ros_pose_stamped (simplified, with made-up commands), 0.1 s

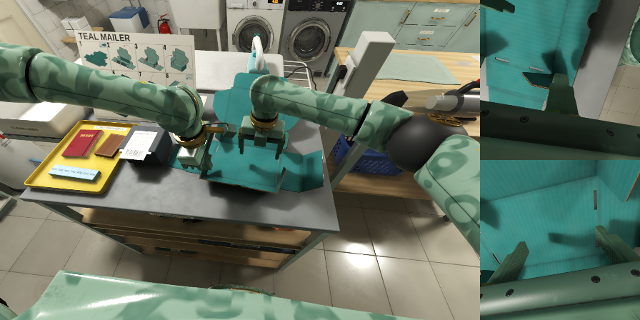R 512 -10 62, -1 0 -100, -8 -100 0, 100. L 425 131 93, 9 -11 -99, -99 8 -10, 0. Base. Head 6 53. Camera 133 9 526, 59 7 -80, 11 -99 0
right_pose: {position: {x: 0.5123, y: -0.0100, z: 0.0624}, orientation: {x: 0.999, y: -0.040, z: -0.003, w: 0.000}}
right_gripper: {position: 0.1002}
left_pose: {position: {x: 0.4251, y: 0.1309, z: 0.0934}, orientation: {x: 0.674, y: -0.735, z: 0.073, w: 0.004}}
left_gripper: {position: 0.0000}
base: {forward: 0.0000, left: 0.0000, turn_left: 0.000}
head: {pan: 0.112, tilt: 0.930}

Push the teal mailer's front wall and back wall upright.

right_pose: {position: {x: 0.5130, y: 0.0133, z: 0.0229}, orientation: {x: 0.999, y: -0.040, z: 0.002, w: -0.001}}
left_pose: {position: {x: 0.4041, y: 0.1528, z: 0.0789}, orientation: {x: 0.675, y: -0.734, z: 0.072, w: 0.009}}
base: {forward: -0.0001, left: 0.0001, turn_left: 0.000}
